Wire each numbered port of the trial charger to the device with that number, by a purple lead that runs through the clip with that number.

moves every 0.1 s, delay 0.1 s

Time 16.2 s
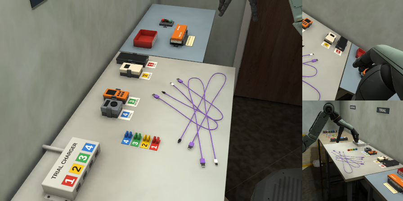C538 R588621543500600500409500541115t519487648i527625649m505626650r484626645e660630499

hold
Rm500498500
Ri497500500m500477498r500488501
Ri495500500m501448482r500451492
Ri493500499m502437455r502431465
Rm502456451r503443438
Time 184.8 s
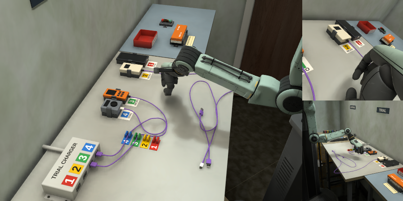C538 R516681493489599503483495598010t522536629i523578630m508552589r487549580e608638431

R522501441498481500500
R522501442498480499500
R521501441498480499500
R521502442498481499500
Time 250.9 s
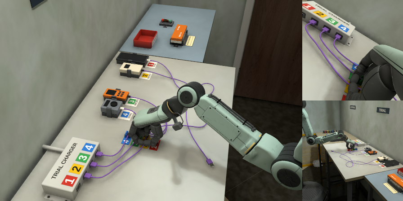C538 R493693430490599491405493530000t522548630i525563631m508554575r486552567e595658378

R496500487
R496501489
R498501493
hold
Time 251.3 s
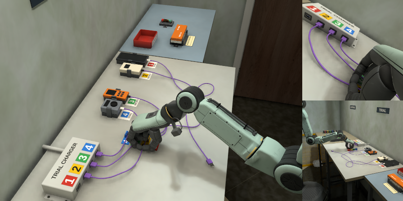C538 R492693425490599491405493530000t522548630i525563631m508554575r486552567e596658376

hold
hold
Rt501507495i501493495m500500501r500499501
Rt500498498i500503498m500499506r500498505
Rt500488499i498514499m500498510r500500508
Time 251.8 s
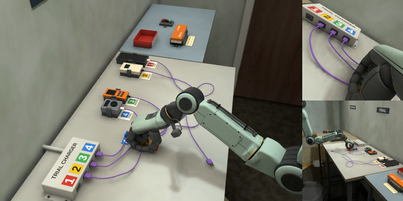C538 R492693424490599491405493530000t522548629i525563631m508554576r486551568e596658376

Rt500484502i498517500m500499511r501498510
Rr501498508
Rt500494500i499506500r500498504
Rm500500502
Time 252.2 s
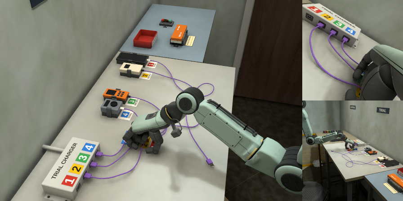C538 R492693424490599491405493530015t522533630i523580630m508553588r487549579e596658376

hold
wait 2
R500487500t500504500i500497500
R503476500t500505500i501495500
R518474498500495499500i501495500
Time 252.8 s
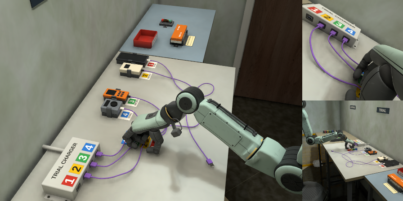C538 R492691424490599491405493530015t522533629i523581630m508552590r486548580e596658376

R535478495500490499500i501495500
R550487492500486500500t500501500
R560496491500483500500t500501500i500498500
R563500491499481499500t500498500
